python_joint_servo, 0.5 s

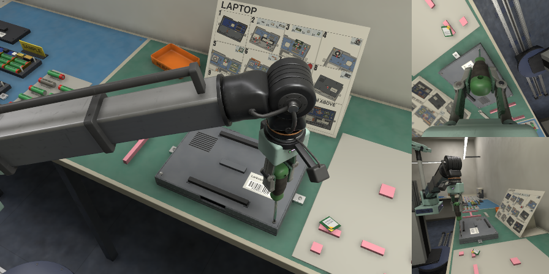R joints 65 103 184 184 0 -103 -123, 388 -732 201, 0 0 -100, -85 53 0, 31. Torso joints 577. Base. Camera -59 -847 820, 58 35 -74, 46 -88 -6
arm.servo_j([1.139, 1.796, 0.184, 0.184, 0.001, -1.796, -2.149])
arm.gripper.move(0.031)
torso.move(0.577)
base.move(0.000, 0.000, 0.000)

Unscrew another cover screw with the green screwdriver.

arm.servo_j([1.137, 1.803, 0.184, 0.184, 0.002, -1.802, -1.804])
arm.gripper.move(0.022)
